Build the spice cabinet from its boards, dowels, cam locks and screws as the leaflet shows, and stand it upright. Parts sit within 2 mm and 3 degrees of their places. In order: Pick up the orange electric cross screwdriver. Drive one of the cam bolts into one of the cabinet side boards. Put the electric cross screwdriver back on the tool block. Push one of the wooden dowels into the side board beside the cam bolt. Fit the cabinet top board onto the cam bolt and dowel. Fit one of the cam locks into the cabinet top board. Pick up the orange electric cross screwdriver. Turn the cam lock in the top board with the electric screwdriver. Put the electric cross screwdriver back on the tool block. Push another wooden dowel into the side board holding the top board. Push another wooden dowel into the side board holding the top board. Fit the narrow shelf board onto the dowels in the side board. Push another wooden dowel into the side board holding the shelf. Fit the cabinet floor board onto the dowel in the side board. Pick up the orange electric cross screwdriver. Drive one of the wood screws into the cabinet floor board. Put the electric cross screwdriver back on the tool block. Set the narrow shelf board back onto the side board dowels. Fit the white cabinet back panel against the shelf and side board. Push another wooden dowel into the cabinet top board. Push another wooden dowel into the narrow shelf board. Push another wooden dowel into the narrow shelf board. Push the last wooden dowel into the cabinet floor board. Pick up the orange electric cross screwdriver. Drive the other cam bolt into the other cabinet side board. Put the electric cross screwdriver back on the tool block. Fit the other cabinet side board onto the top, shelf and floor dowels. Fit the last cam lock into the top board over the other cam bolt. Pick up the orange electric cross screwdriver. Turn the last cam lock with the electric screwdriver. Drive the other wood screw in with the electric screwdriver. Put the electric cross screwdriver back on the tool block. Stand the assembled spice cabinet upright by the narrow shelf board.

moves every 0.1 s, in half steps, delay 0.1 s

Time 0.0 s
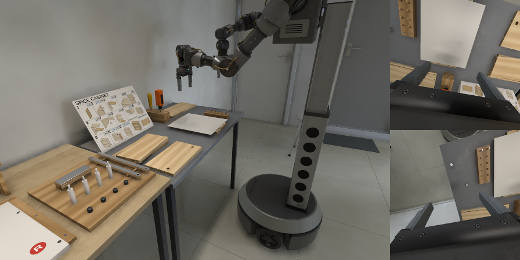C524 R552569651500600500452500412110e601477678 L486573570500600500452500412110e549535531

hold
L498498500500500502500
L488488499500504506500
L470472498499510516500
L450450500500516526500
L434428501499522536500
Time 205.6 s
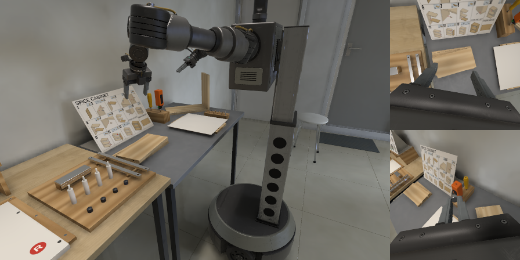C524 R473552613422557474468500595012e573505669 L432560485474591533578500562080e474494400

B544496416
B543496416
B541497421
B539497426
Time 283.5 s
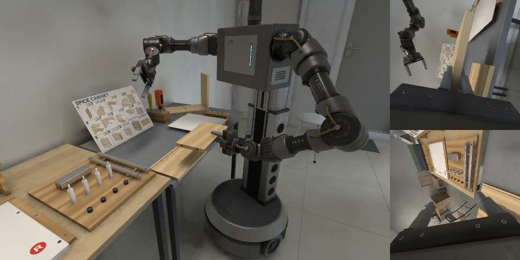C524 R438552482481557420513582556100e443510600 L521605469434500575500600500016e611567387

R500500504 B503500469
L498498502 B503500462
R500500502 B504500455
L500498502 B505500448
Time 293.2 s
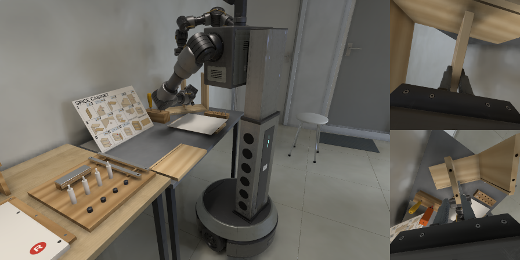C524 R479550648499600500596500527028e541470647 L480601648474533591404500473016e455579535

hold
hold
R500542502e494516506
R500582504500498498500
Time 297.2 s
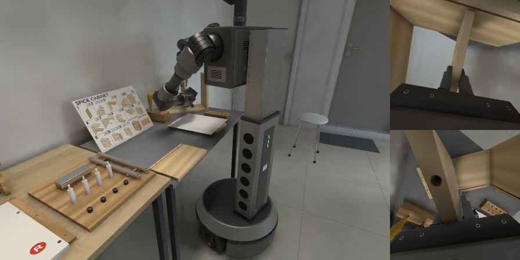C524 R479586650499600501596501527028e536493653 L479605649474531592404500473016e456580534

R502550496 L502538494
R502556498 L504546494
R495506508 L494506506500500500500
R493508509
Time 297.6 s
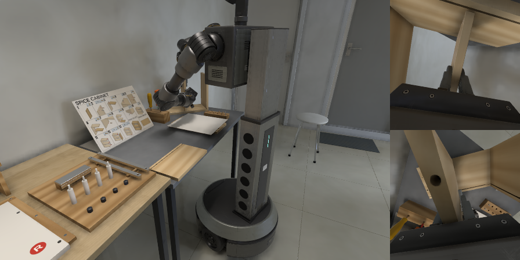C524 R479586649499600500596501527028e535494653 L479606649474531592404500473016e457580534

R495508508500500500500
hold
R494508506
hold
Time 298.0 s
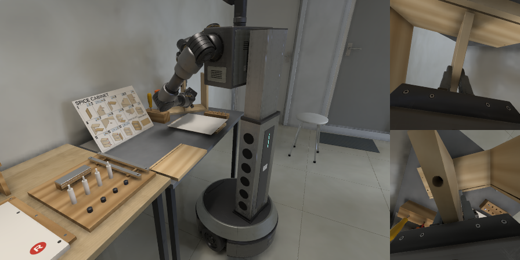C524 R478586650499600500596501528028e536493653 L479605649475531592404500473016e456581534

hold
R500492500 L496502504500498500524
R500474500
R500458500
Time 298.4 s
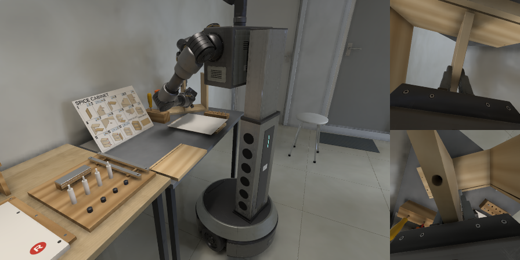C524 R478585650500600500596500528028e536493653 L479605650475531592404500473016e456581534

R502456500
R502458498
R502456498 L502502498
R502458498500500498500
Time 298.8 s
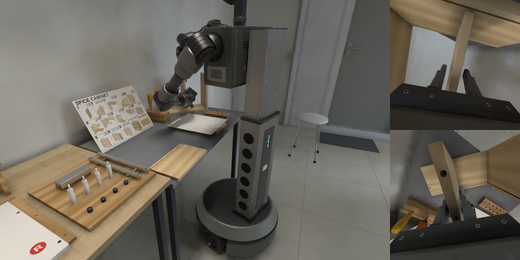C524 R478576650499600501596501527028e537487653 L478606650474531592404500473040e457581534

R502458498 L502500496
R502460498 L508492471
R502458498 L516482445e483502467
R502458498 L521476428
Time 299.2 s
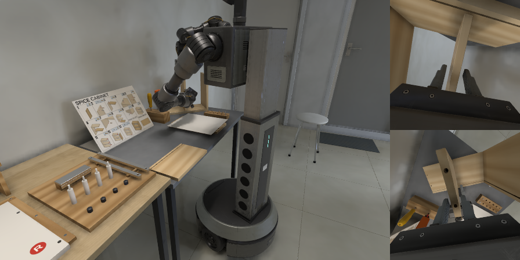C524 R479568650500600500596500527028e538482651 L479605646474531591404500473040e456581533

R504454500500502502500 L521478432498502504480
R513442517503510514500 L522494452484512525500
R525432540508520527500 L524504476471524546500e473472510
R543450565509524535500e618472573 L527510490466532559500e466458527
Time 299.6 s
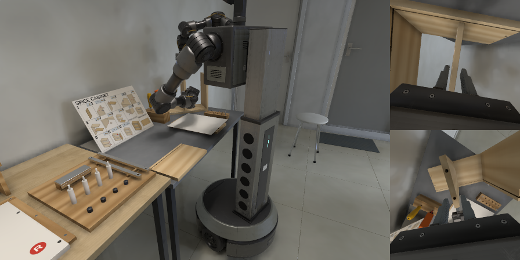C524 R480556652494600503597506523028e543475653 L484601634476535591403488479021e453581526

R558478578507524538500e630496578 L529510492465536561500
R563494583507524538500e640516578 L527512490465540561500
R563496583505524538500e642528567 L525510488466542559500
R563498583503524538500 L525510486468542559500
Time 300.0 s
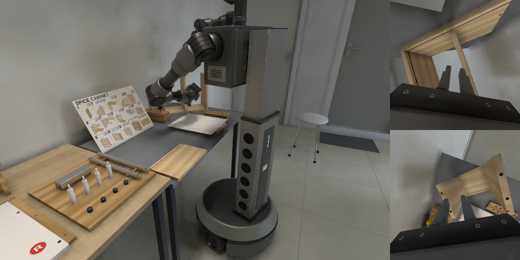C524 R492551668469594512595531507028e569473668 L489604632482547586417446512020e446572532

R565498583503522540500 L527510486468546557500
R565496585501522542500 L529510488470548554500
R565496585499520540500 L527512488472550552500
R565496583499520540500e641564507 L527510486472552552500
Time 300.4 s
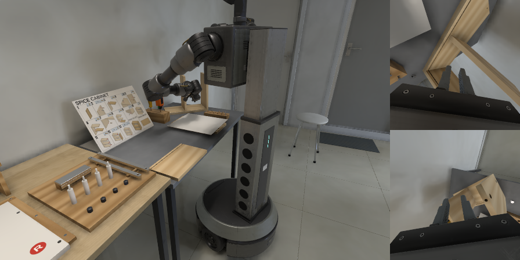C524 R505551685446582520582557493028e599483678 L495605630487559580454425548020e443566535

R560504580499518542500e636568496 L525512486472554550500
R547534565497516542500 L525512486474556548500
R534560546495514538500 L525512486475558546500
R518550525496510526500 L525512486475560546500
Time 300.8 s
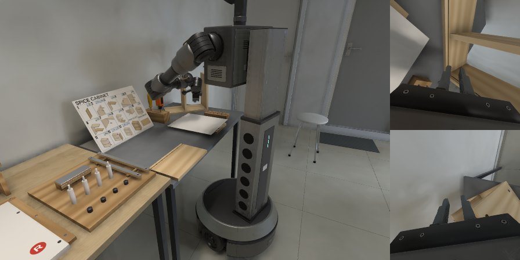C524 R516555700427563527561577482028e626498678 L500607627494569572506428569020e446566540

L525512486477560544500
R498502498 L525512486479562542500
R498500496 L525510484479564540500
L527508486481566540500
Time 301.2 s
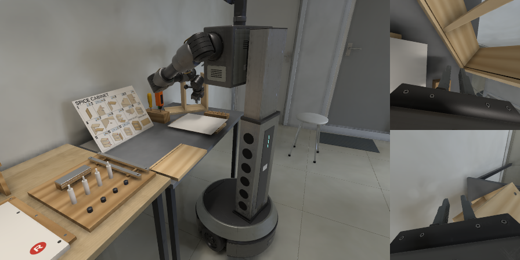C524 R518559702423557528554582480028e632505677 L505610624500578562556449565020e448558551

L527508488483568535500
L527510486484570533500
L525508484484570531500
L527508484486572529500
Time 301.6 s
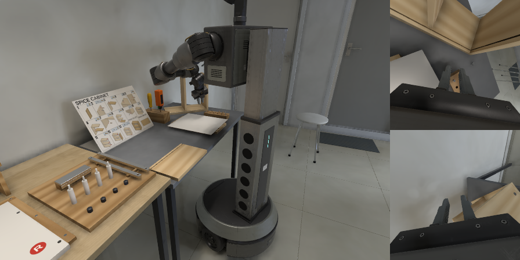C524 R518559702423557528554582479028e632505677 L511611621507586550592474531020e450550559

L527508486488572527500
L527506486490572523500
L527506484492572521500
L537508481493564517500
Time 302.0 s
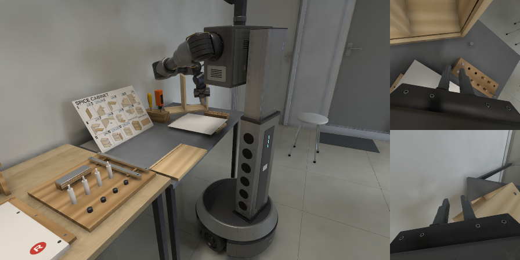C524 R518559702423557528554582480028e632505677 L517613618513592538598493482020e453543565

L550514476495552512500
L574518468496530506500
L585524463
L560528475
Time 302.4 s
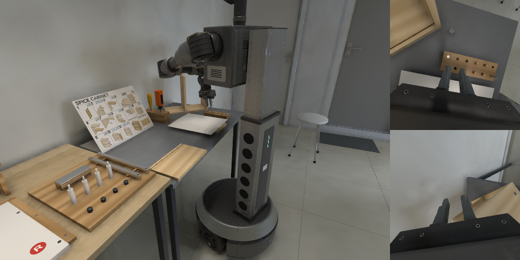C524 R517559702423557528554582480028e632505677 L529616613517594530588499453020e459542570

L523528490
L500518498500500500500
L498508498
hold
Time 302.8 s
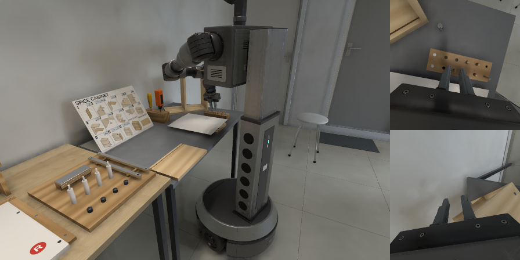C524 R517559702423557528554582480028e632505677 L534621610517594530588499453020e465547572

hold
hold
hold
R500500502
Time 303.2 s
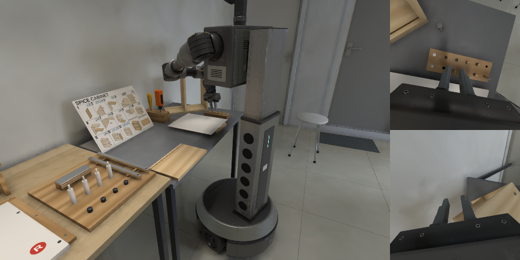C524 R518559702423557528554582480028e632505677 L534621610517594530588500453020e465547572

hold
hold
hold
L500512498
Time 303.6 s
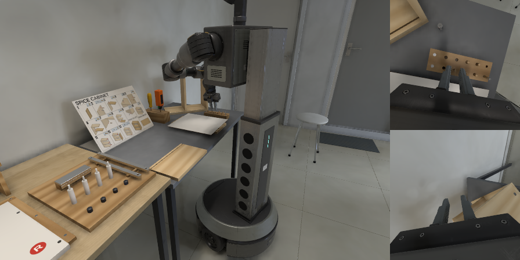C524 R518559703423557528554582480028e632505677 L534621610517594530588500453020e465547572

L500524496
L500530496
L500528498
L500518498
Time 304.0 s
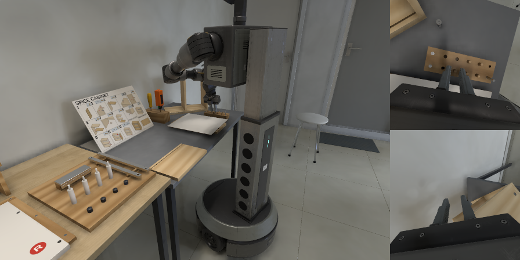C524 R518559703423557528554582480028e632505677 L534625610517594530588500453020e465550570

L500506498500500502500
L500500498
L500500500500500500480
hold
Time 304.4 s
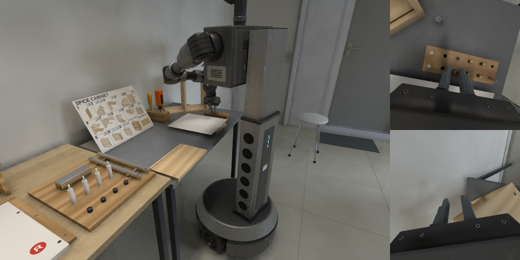C524 R518559703423557528554582480028e632505677 L534627610516594530588500453020e466551570

L500500500
hold
L500494498
L500472500
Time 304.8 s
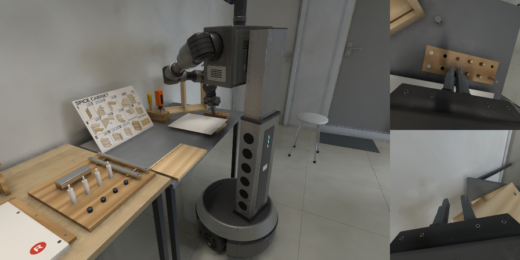C524 R518559703423557528554582480028e632505677 L534627610516594530588500453006e465551570

L496450498500498500500
L473454490500490500500
L445470486498482500500e460454497
L416488500498476500500e447448488
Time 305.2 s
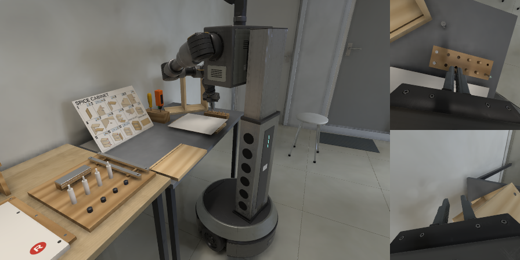C524 R518559703423557528554582480028e632505677 L531619609515594531590500457006e463546571

L401496520498476500500
L396500530498476500500
L394500534498476502500
L396500534498476502500
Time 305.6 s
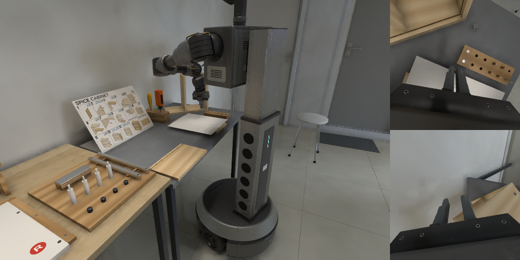C524 R518559703423557528554582480028e632506677 L511618613509595531596500473006e452539566

L398500534500476500500
L398500534500476500500
R500500500 L396502536500476502500e472500470
L397502538502476502500
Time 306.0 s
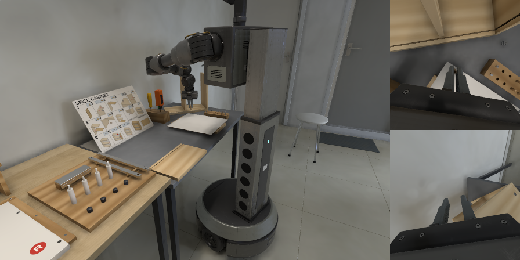C524 R518559703423557528554582480028e632506677 L489618620503595531600500490006e443536560

L401504540502476500500
L403502541502476500500
L401502542502474502500
L401502540502476502500
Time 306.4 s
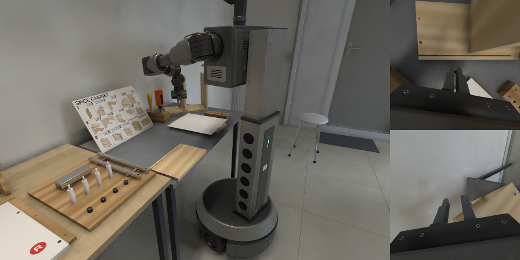C524 R518559703423557528554582480028e633505677 L468619628498595532600500507006e440536556

L399502542502476502500
L401502542502476500500
L409506539504478500500
L442516524504486502500
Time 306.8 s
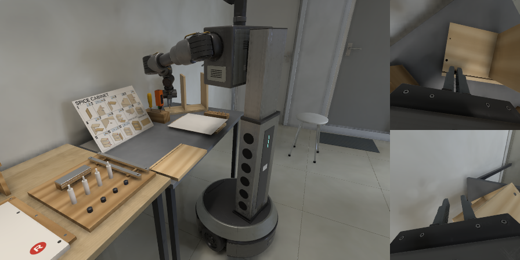C524 R518559703423557528554582480028e633505677 L448620637492594532597500525006e441535557

L479524510502494502500
L500520500
hold
hold
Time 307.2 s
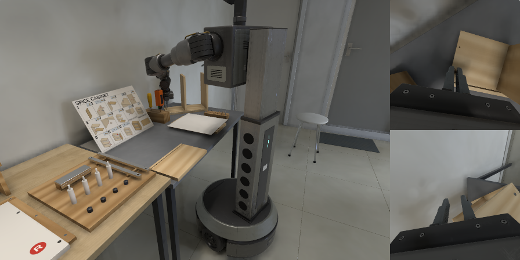C524 R518559703423557528554582480028e632505677 L442623639490594533596500529006e443537559

hold
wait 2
L500512498
L500520498498500500500
L502518500
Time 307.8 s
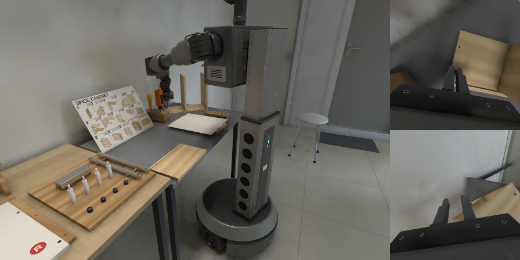C524 R518559703423557528554582480028e632505677 L443624639490594533596500529006e443537559

hold
hold
hold
L500506498
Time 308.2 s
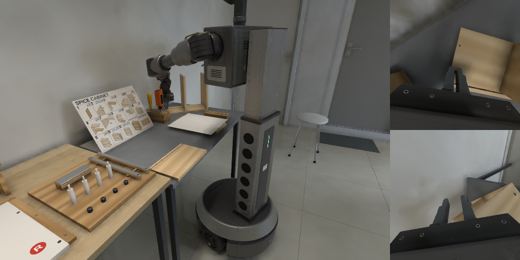C524 R518559703423557528554582480028e632505677 L443626639490594532596500529006e445538560

L500514498
L500518500
L500520500
L500522498
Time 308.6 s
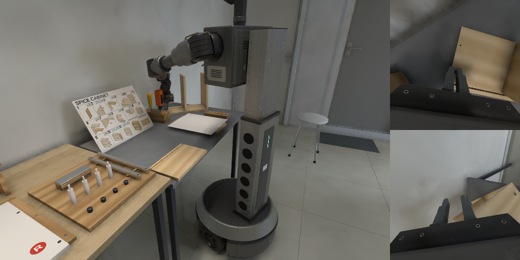C524 R518559703423557528554582480028e632505677 L443628639490594532596500529006e445539560

L500526498
L500526498
hold
hold
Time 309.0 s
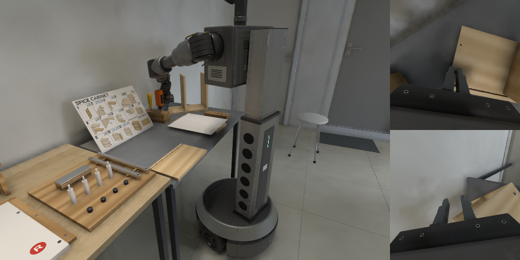C524 R518559702423557528554582480028e632505677 L443629639489594533596501529006e446541560

L500510498498500498510
L500502498
L500500498
L502492500
L502472498
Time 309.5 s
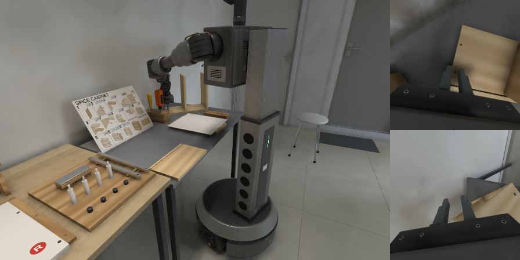C524 R518559703423558528554582479028e633505677 L442630639490594532596500529016e445541560

L500448498502498500500
L498420500510484493500
L500400502519470485500
L498384502525462480500
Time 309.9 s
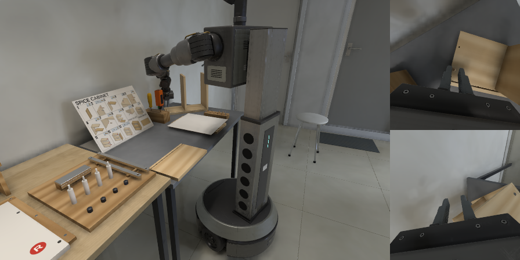C524 R518559703423557528554582480028e633505677 L443620639490593534594498533016e441536557

L500384500526462478500
L500382500526464476500
L500384502524464474500
L500382500524464472500
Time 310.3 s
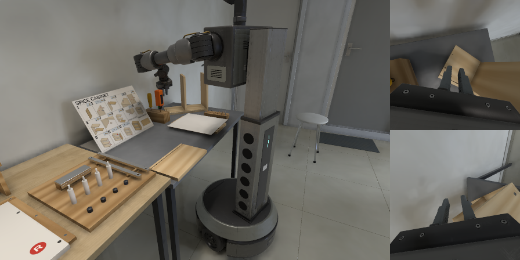C524 R518559702423557528554582480028e633505677 L443596639493587549581476554016e431530547

L500388494524466470500e471470458
L496406470524466470500
L491432440524468468500
L487466413524470468500
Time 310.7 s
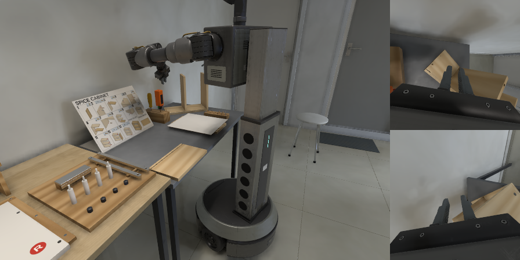C524 R518559703423557528554582480028e633505677 L443573637495579562558452566016e425524537

L482484399523470466500
L484476401523470464500
L487454413523472462500
L491428429521476462500
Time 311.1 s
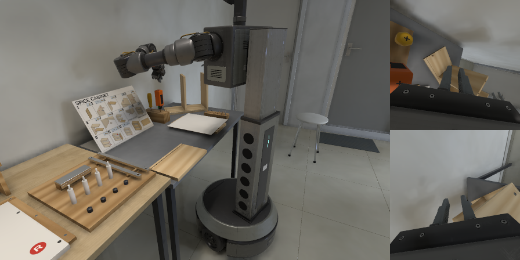C524 R517559702423557528554582480028e633505677 L439567618498568573529430566016e418531512

L494416442519478464500
L498440468512486477500
L499476488505496490500
hold
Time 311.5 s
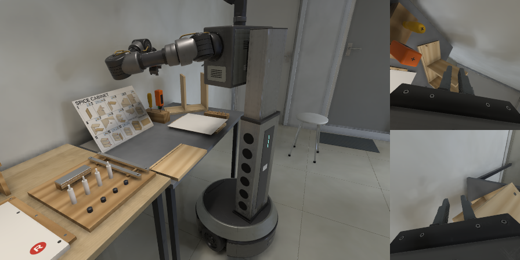C524 R518559702423557528554582480028e633505677 L438552606500558582501418558016e416528494

hold
hold
hold
hold
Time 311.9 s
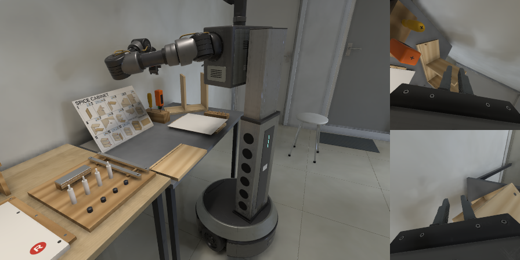C524 R518559703423557528554582480028e633505677 L438552606501557582501418557016e416528494

L500502500
hold
hold
hold
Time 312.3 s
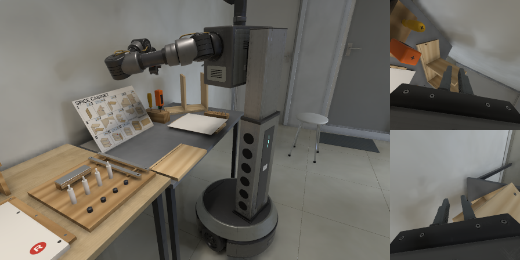C524 R518559703423557528554582480028e632505677 L438552606501557582501418557016e416528494

R500498500
R500490500e500488500 L500490500e500486498
R500476500e500474500 L500476500e500470498
R500458500e500458500 L500458500e500456498
R502448498e500450500 L502448498e498448500
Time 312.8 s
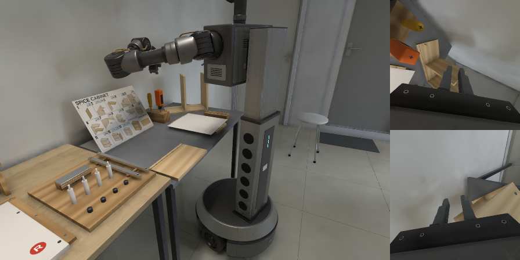C524 R518557703423557528554582480028e632503677 L438550606501558582501418558016e416525494

R502442498e502450500 L502442498e498446502
R500446500e500452500 L500446498e498450502
R500456502e500458500 L500456500e500458502
R500460500e500460500 L500460502e500460500
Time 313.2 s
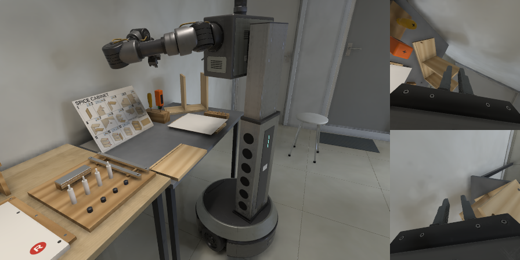C524 R518545703423557528554582480028e633493677 L438539606501557582501418557016e415515494

R500462500e500460500 L500462502e502460500
R500472500e498464500 L500472500e502468498
hold
hold
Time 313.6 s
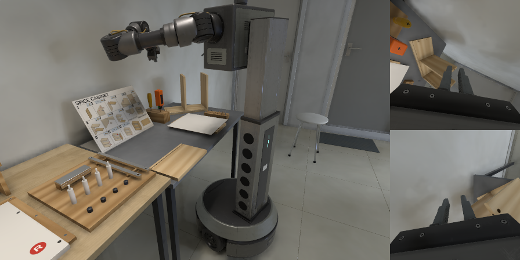C524 R518538703423557528554582480028e633485677 L438531606501557582501418557016e416507494

hold
hold
hold
B500500501
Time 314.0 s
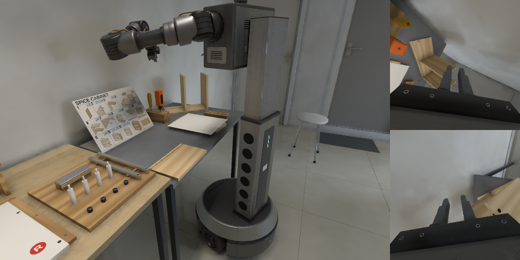C524 R518538703423557528554582480028e633484677 L438531606501558582501418558016e416507494

B498500507
B495500518
B492500530
R498496494 L500498494 B490500541
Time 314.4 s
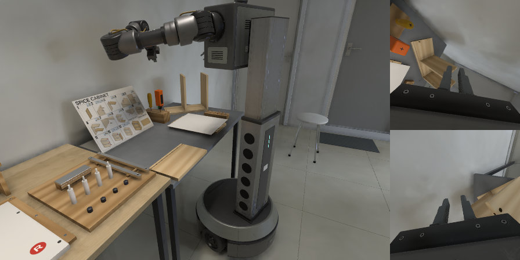C524 R515538701422557526554582481028e630484678 L437531603499558582499418558016e417507490

R496496494 L499498492 B487499551
B484499560
L500500496500498500500 B482499566
R502500498 B481499572
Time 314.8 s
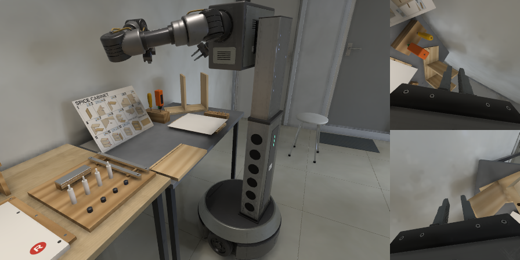C524 R494538688419557515556582489028e612484682 L431531580488558581491418557016e428506465

L502498498 B480498577
R500500498 B479498580
B479498581
B479498580
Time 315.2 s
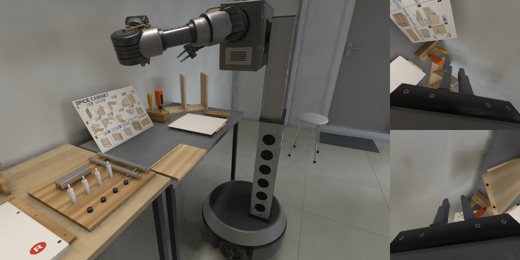C524 R467538662418557497557582501028e583484682 L430531542469558576478418553016e453506430

R502498500 B479498577
B480498573
B482499567
B484499560
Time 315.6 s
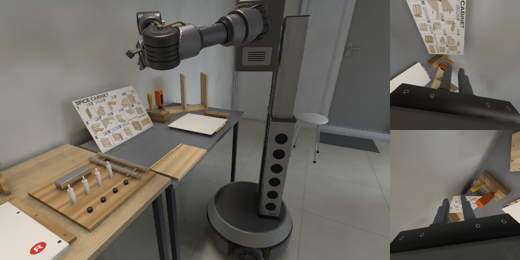C524 R446538630421557478556582515028e554484676 L438531505453558567467418547016e485506401

B487499552
R500502504 L498500504 B489499543
B492499531
L498500504 B494499520
